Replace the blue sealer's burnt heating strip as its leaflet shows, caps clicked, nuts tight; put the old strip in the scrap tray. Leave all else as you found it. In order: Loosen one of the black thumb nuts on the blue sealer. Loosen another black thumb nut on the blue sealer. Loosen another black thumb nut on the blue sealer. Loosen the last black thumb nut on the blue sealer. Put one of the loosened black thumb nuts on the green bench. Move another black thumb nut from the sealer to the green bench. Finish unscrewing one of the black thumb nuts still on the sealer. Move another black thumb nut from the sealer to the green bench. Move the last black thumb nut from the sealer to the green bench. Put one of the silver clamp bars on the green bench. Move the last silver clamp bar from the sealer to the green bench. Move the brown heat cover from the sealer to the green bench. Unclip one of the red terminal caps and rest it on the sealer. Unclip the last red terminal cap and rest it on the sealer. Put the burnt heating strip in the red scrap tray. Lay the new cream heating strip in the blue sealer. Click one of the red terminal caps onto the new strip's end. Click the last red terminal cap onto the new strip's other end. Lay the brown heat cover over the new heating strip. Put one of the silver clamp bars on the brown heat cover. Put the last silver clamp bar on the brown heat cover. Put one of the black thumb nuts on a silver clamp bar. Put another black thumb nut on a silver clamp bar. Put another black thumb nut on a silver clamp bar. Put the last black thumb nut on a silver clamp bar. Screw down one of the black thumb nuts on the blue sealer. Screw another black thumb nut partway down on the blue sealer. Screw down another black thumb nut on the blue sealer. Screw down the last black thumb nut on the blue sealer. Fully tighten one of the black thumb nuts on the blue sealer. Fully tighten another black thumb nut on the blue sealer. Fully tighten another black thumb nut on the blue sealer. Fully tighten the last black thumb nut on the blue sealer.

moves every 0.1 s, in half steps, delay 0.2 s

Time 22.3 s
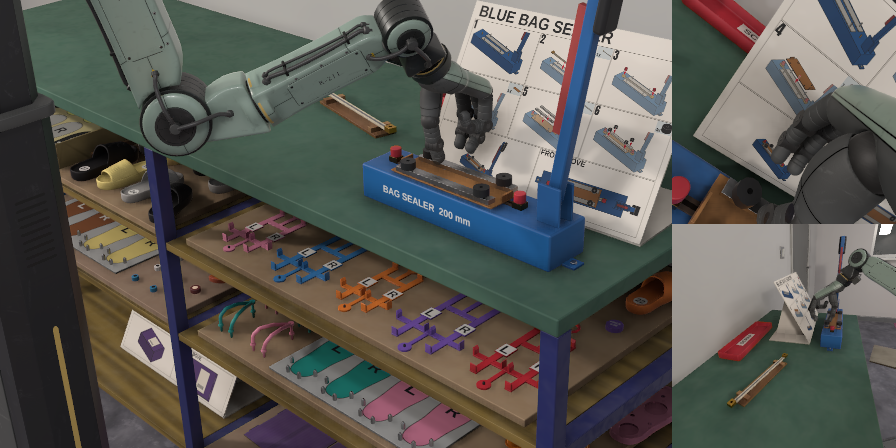C528 R541680653500600500573500569046t519523649i531589650m508589650r487549580e441649622

R498500496t500491500i500511500m500511500
R495500496
R494500495
R495500496
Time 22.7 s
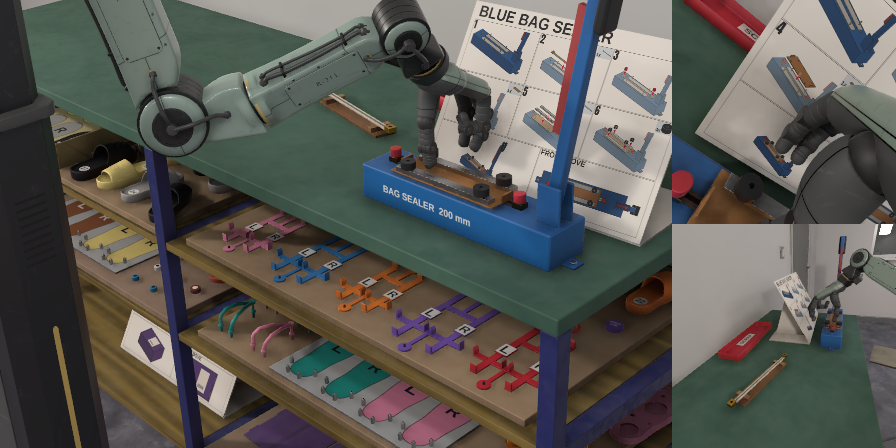C528 R540680652500600500573500569075t519509649i531603650m508603650r487549580e440649621

R495500496
R495500496
R495500496
R495500496
